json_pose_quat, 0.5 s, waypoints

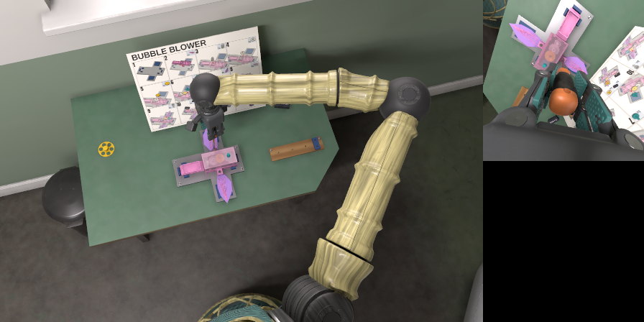R 646 -340 950, 0 0 -100, 99 -13 0, 30. Base. Camera 155 -78 2141, 28 -21 -94, -61 -79 0
{"arm": {"position": [0.646, -0.340, 0.950], "rotation": [0.000, -0.751, -0.660, -0.002], "gripper": 0.030}, "base": [0.000, 0.000, 0.000]}

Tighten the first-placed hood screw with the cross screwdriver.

{"arm": {"position": [0.649, -0.336, 0.950], "rotation": [0.000, -0.334, -0.943, 0.001], "gripper": 0.020}}
